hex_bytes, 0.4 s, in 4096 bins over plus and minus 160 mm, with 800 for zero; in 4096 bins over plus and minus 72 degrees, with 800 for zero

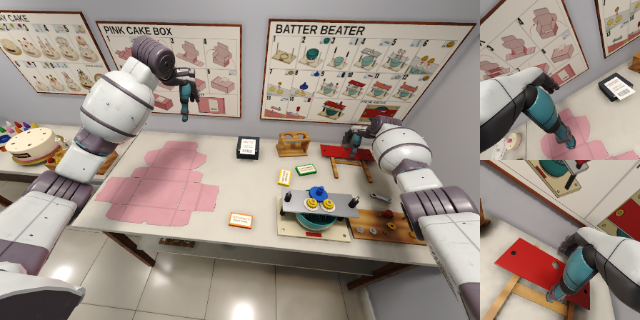R 594 686 741, 0 100 0, 17 0 99, 103, tips 21 -4 154, 34 119 155, 10 120 155. L -199 400 665, 0 100 0, -12 0 -99, 119, tips 21 13 152, 30 -130 154, 6 -130 154. Base. Camera 748, 0 73 68, 100 0 0

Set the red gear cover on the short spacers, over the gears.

8087FE94B80C7EF80022E800800800800800800800800800800800800800800800000800800800800800800800800800800800800
